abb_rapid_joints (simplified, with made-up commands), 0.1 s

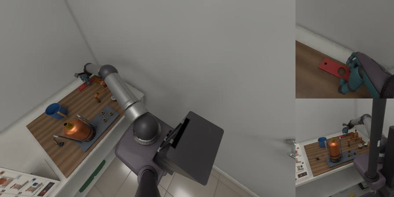R joints 18 83 19 34 13 32 -24, 822 -63 787, 0 29 -96, 100 0 0, 32, tips 16 15 108, 16 79 109, 6 43 75, -10 40 66, -22 39 60. Torso joints 677. Base. Camera -17 98 1547, 30 -42 -86, -81 -58 0
MoveAbsJ [17.5,83.4,18.8,34.0,13.1,32.0,-24.4], v10, fine, tool0;
g_MoveTo 31.7;
Set_thumb [15.6,14.6,108.4];
Set_index [15.5,79.2,108.8];
Set_middle [6.4,43.3,74.5];
Set_ring [-9.9,40.3,66.0];
Set_little [-21.7,38.9,59.6];
Set_torso [677.3];
Set_base [0.0,0.0,0.0];

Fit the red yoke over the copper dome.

MoveAbsJ [17.4,84.6,19.0,33.0,13.1,31.9,-24.8], v50, fine, tool0;
g_MoveTo 32.2;
Set_thumb [15.5,14.0,108.1];
Set_index [15.3,79.3,108.7];
Set_middle [6.4,43.3,74.6];
Set_ring [-9.9,40.8,66.0];
Set_little [-21.5,38.9,59.7];
Set_base [0.1,-0.1,0.0];
